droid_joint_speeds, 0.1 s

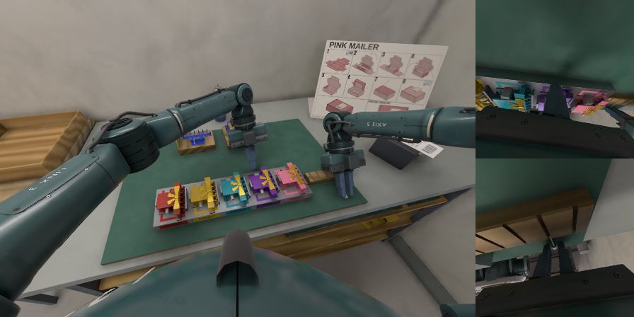R joints 93 38 -123 73 -67 101 16, 407 -323 859, -64 -16 -75, 23 -97 1, 14. L joints 78 -2 -81 45 101 -96 -121, 489 -49 892, -41 -21 -89, 23 -97 12, 0. Torso joints 380. Base. Head 0 46. Camera 110 0 1309, 70 0 -72, 0 -100 0

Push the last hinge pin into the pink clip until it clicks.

[0.18, 0.31, 0.03, 0.51, -0.16, -0.31, 0.20, 0.87, 0.00, 0.01, 0.00, 0.03, 0.00, 0.00, 0.02, 1.00, 0.000, 0.000, 0.000, 0.00, 0.00, 0.00]
